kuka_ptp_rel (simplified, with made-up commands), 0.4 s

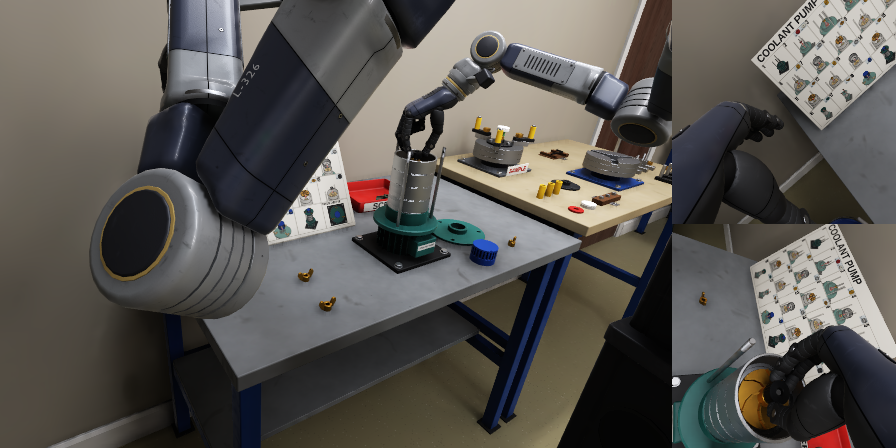R joints 45 54 -72 84 72 -70 -37, 523 -128 244, 1 0 -100, 44 90 0, 17, tips 13 29 124, 24 61 126, 5 61 125, -10 43 56, -22 42 51. L joints 92 41 -67 127 47 -95 8, 383 330 336, 0 0 -100, -100 0 0, 96, tips 15 12 123, 21 -106 124, 4 -106 125, -13 -107 122, -28 -104 102. Torso joints 708. Base. Camera -221 424 491, 81 -40 -43, -41 -91 8

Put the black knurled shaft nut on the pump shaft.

R: PTP_REL {A1 -0.68, A2 -8.69, A3 -2.78, A4 14.06, A5 -40.05, A6 -4.52, A7 57.12}
R: GRIP(2.0)
R: SET_thumb({thumb_x 0.3, thumb_y 0.0, thumb_z -1.1})
R: SET_index({index_x -0.1, index_y 0.1, index_z -0.9})
R: SET_middle({middle_x 0.4, middle_y -0.4, middle_z -0.3})
L: PTP_REL {A1 0.25, A2 -0.19, A3 -0.16, A4 -0.01, A5 -0.08, A6 0.11, A7 -0.22}
